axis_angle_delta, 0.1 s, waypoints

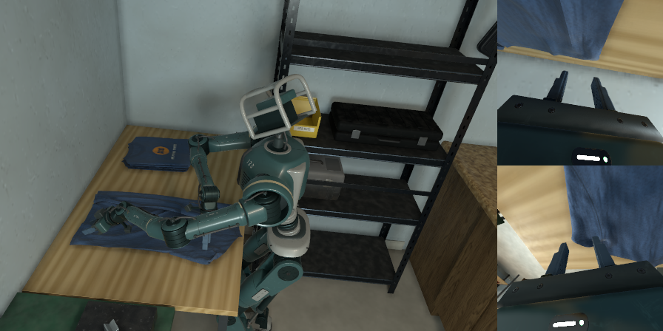R 256 158 883, -2 25 -97, -5 -97 -25, 45. L 724 146 879, 79 -10 -61, 12 99 0, 44. Base. Camera 111 1297 2025, 1 -83 -55, -99 -8 9

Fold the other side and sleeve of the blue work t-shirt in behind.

right position: 0.1 1.1 -1.0; rotation: -0.59 0.44 -0.68 0.4
left position: 0.6 0.8 -1.1; rotation: -0.20 -0.04 -0.98 0.3
base: 0.0 0.0 0.0
